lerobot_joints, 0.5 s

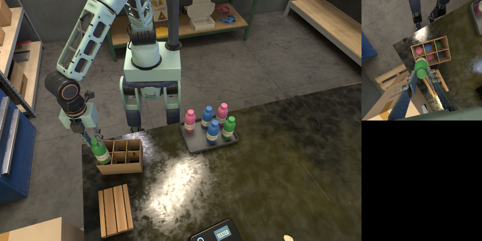R joints -7 30 -38 106 24 52 -43, 466 -180 1044, 0 1 -100, -1 100 1, 29. Torso joints 443. Base. Camera 909 104 1747, -60 5 -80, 6 100 2
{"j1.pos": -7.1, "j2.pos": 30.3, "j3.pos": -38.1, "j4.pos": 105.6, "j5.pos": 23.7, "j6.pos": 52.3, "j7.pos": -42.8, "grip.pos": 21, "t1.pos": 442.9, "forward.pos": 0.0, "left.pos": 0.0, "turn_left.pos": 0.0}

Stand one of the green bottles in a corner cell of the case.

{"j1.pos": -2.5, "j2.pos": 37.2, "j3.pos": -32.4, "j4.pos": 107.8, "j5.pos": 29.4, "j6.pos": 43.6, "j7.pos": -47.4, "grip.pos": 0, "t1.pos": 443.1, "forward.pos": 0.0, "left.pos": 0.0, "turn_left.pos": 0.0}
